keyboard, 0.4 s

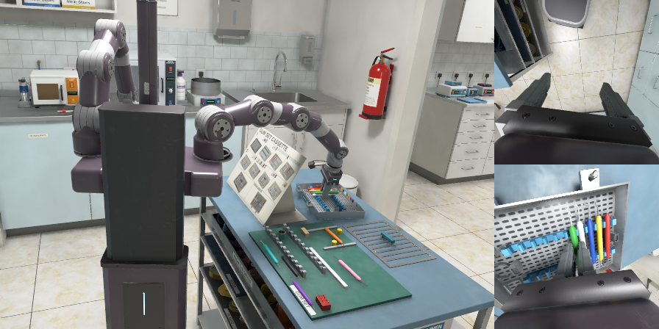R 383 726 1620, -6 95 30, -18 -30 94, 11. L -439 577 1591, 0 100 0, -100 0 -7, 94. Base. Camera 776, 2 36 93, 100 -7 0

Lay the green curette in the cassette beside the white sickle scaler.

R> f9 x11
